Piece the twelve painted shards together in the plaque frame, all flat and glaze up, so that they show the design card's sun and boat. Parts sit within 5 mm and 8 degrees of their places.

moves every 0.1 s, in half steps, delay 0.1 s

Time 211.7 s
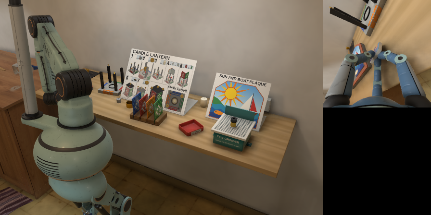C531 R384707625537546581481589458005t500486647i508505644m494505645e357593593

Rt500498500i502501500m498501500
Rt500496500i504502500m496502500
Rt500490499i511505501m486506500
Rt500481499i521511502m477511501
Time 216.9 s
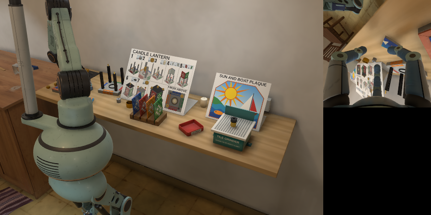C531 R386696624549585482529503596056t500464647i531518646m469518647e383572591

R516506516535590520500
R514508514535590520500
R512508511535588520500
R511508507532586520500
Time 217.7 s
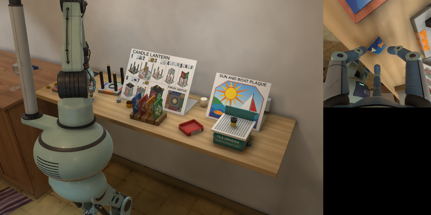C531 R390701629503600496600497499056t500464647i531518646m469518647e401564586

R500528500
R500520500500502500500
hold
hold
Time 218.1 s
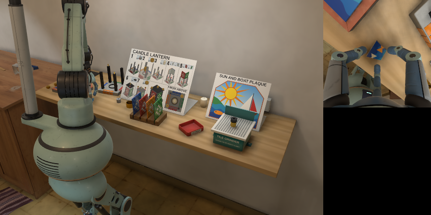C531 R390706630500600500599500486056t500464647i531518646m469518647e401567589

hold
hold
hold
R502506499
R503512500
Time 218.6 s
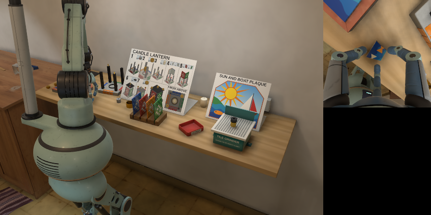C531 R390706630500600500599500486056t500464647i531518646m469518647e401567589

R503510500
R501506502
R500508500
R500510500
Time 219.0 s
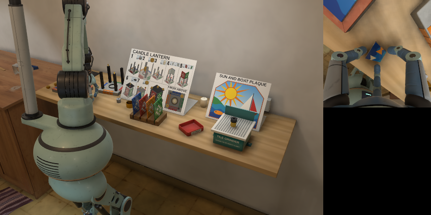C531 R390709630500600499599500486056t500464647i531518646m469518647e401568590

R500508500
hold
hold
hold
Rt500512500i490494500m510494500
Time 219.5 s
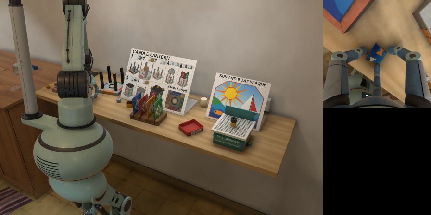C531 R390710630500600500599500486056t500464647i531518646m469518647e401569591

hold
Rt500512500i490494500m511494500
Rt500507500i499499500m503498500
Rt500503498i495497497m506497497
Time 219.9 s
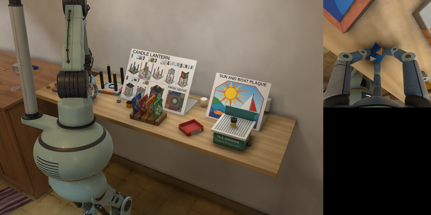C531 R390710630500600500599500486039t500474648i525514647m475514648e401569591

Rt500505497i492496496m508495496
hold
Rt500505498i493497498m507496497
Rt500505499i492496498m508496498
Rt500505499i491496497m509496497
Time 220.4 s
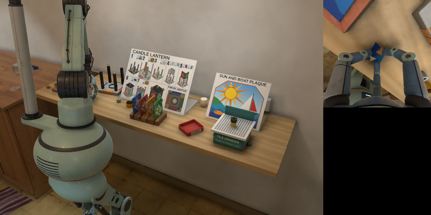C531 R390710630500600500599500486033t500479645i523513646m477512646e401569591

Rt500504499i490495497m510495497
Rm510495496
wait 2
R500502500
hold
R500500500
R500496500
R500494500
hold
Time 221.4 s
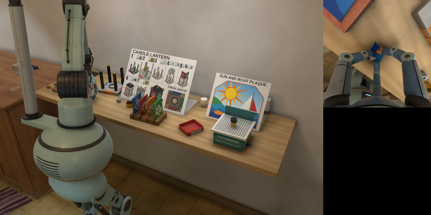C531 R391709630500600500599500486032t500479646i523512646m477512646e401568591

R500496500
hold
hold
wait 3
R498488501
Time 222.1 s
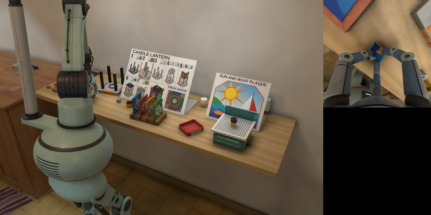C531 R391708630500600500599500486032t500479646i523512646m477512646e401568590

R494472502500498500500
R482462510500490500500
R468462521500478500500
R451474532500458500500
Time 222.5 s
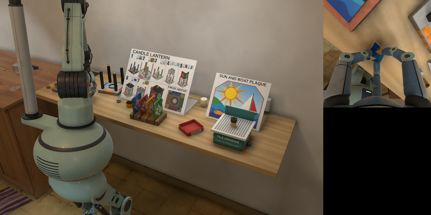C531 R389703631500600500599500490032t500479646i523512646m477512646e401565587

R439486540500442500500
R433494542500434500500
R435498543500432500500
R436500542501432502500
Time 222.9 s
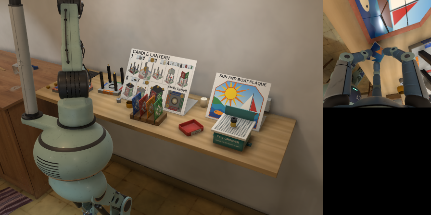C531 R377699639500600500596500529032t500479646i523511646m477512646e395567589

R435500543501432502500
R435500543500434500500
R435500543500436500500
R441502538501448502500
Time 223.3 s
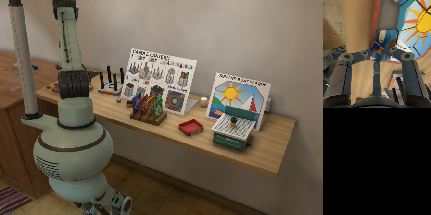C531 R362699649501600500569500573032t500479646i523511646m477512646e387573593

R447502536501462502500
R454504530501478502500
R462508523
R473510517
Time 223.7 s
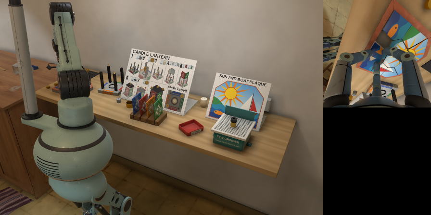C531 R351700657500600500544500590032t500479646i523511646m477512646e381580597

R482510512500500500500
R491506505
hold
hold
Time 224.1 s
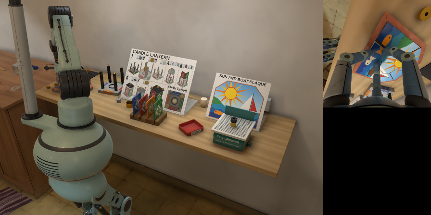C531 R346702659500600500544500590032t500479646i523511646m477512646e378584599

hold
hold
R501502502
R501504502
R501508502
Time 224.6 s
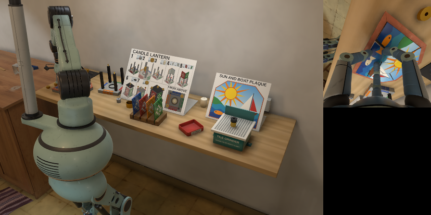C531 R347702659500600500544500590032t500479646i523511646m477512646e378584599

R501510502
R501508502
R503504503
hold
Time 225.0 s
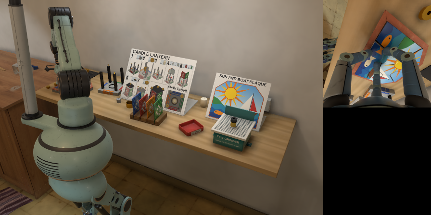C531 R347704660500600500544500590032t500479646i523511646m477512646e378585600

R500502500
R497504500
hold
hold
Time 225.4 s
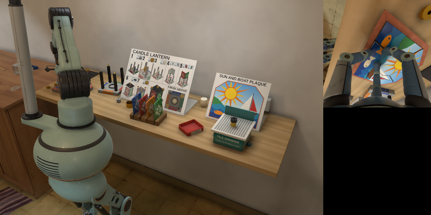C531 R347705660500600500544500590032t500479646i523511646m477512646e378586600

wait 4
Rt500502499i492497497m508497497
Rt500494500i499502499m500501499
Rt500485501i508507500m492506500
Rt500483501i511508500m489508500
Rm489507501
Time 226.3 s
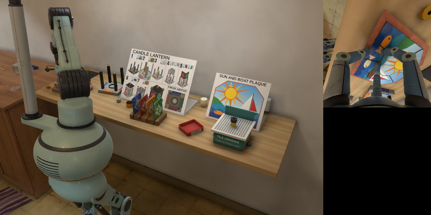C531 R347705660500600500544500590044t500469646i526515646m474514646e378586600

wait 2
Ri501501500
hold
R500498500
R499488498
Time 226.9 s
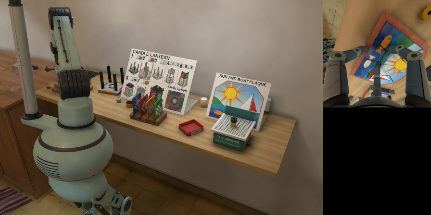C531 R347705660500600500544500590062t500461646i534520646m466520647e378586600

R499474496
R497454484
R495432465
R494424445
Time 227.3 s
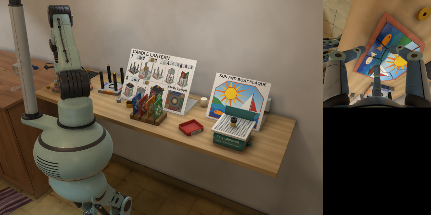C531 R346699658500600500544500590062t500461646i534520646m466520647e379582597

R491426430
R491436430
R491448435
R495464450
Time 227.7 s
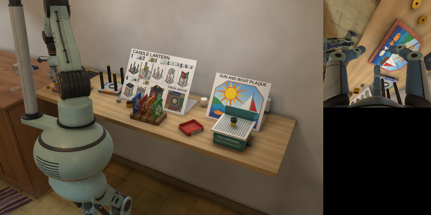C531 R344683645500600501544499590062t500461646i534520646m466520647e382567585

R496478464
R496488480
hold
R499500498
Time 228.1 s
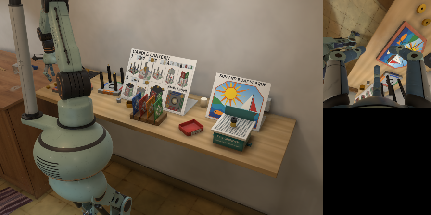C531 R343677637500600501544500590062t500461646i534520646m466520647e383562579

hold
hold
hold
hold
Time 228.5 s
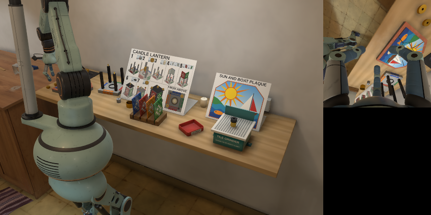C531 R343677636500600500544500590062t500461646i534520646m466520647e383562579

hold
hold
hold
hold
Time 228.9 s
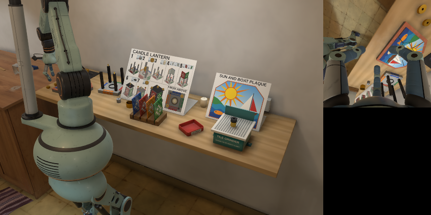C531 R343677636500600500544500590062t500461646i534520646m466520647e383562579

done
